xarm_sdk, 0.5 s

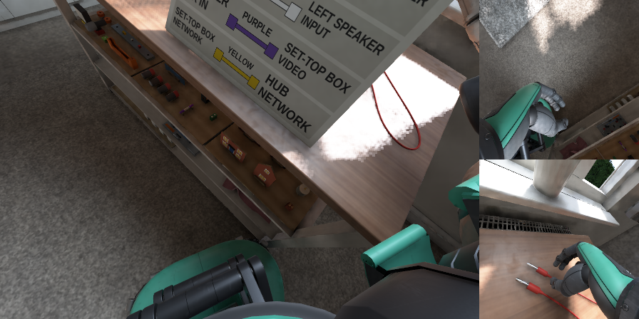R 581 -627 52, 10 -3 -99, -25 -97 1, 22, tips 15 28 124, 24 65 126, 6 66 126, -10 40 66, -21 39 60. L 467 313 79, 32 -58 -75, 26 -70 66, 22, tips 15 -28 125, 24 -65 126, 6 -65 126, -10 -40 66, -21 -39 59. Base. Head -24 44. Camera 236 -33 293, 34 -29 -89, -37 -92 16
right.set_servo_cartesian([581.1, -626.7, 51.9, 179.6, -5.9, -14.3])
right.set_gripper_position(196)
right.move_thumb(15.0, 28.2, 124.1)
right.move_index(23.7, 64.9, 125.7)
right.move_middle(6.1, 65.7, 125.5)
right.move_ring(-9.5, 40.0, 66.0)
right.move_little(-21.4, 39.4, 59.7)
left.set_servo_cartesian([467.3, 313.0, 78.5, 138.6, -4.1, 24.2])
left.set_gripper_position(197)
left.move_thumb(14.9, -28.2, 124.5)
left.move_index(24.0, -65.5, 125.6)
left.move_middle(6.5, -65.5, 125.8)
left.move_ring(-10.2, -40.1, 66.1)
left.move_little(-21.2, -39.4, 59.0)
base.move(0.0, 0.0, 0.0)
head.move(-23.7, 43.5)

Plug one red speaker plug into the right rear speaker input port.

right.set_servo_cartesian([602.5, -634.9, 23.9, 177.4, -5.6, -16.3])
right.set_gripper_position(195)
right.move_thumb(15.4, 28.0, 123.8)
right.move_middle(6.1, 65.6, 125.6)
right.move_little(-21.2, 39.5, 59.8)
left.set_servo_cartesian([467.4, 313.0, 78.2, 138.6, -4.1, 24.2])
left.set_gripper_position(200)
left.move_thumb(14.5, -27.3, 124.7)
left.move_index(24.0, -65.9, 125.7)
left.move_middle(6.4, -65.4, 125.7)
left.move_ring(-10.3, -40.4, 65.6)
left.move_little(-21.6, -39.5, 58.7)
base.move(-0.1, 0.0, 0.0)
